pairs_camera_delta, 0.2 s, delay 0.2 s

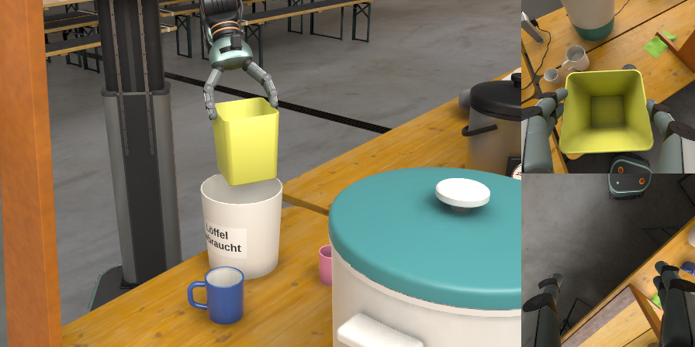R -592 -170 1243, 1 91 41, 100 -3 5, 126, tips 0 -75 146, 12 74 147, -12 74 147. L -38 -136 1318, 21 96 -16, -96 18 -19, 110, tips 0 61 147, 12 -64 146, -12 -68 145. Camera 771, -1 -91 -40

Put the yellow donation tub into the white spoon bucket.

R: position x=+1 y=-1 z=+1 rotation rx=-0.1 ry=+0.0 rz=+0.0 | L: position x=-7 y=+3 z=-4 rotation rx=-0.3 ry=-0.1 rz=+0.3 grip=-15 thumb thumb_x=+0 thumb_y=-11 thumb_z=+1 index index_x=+0 index_y=+0 index_z=+0 middle middle_x=+0 middle_y=+14 middle_z=+3
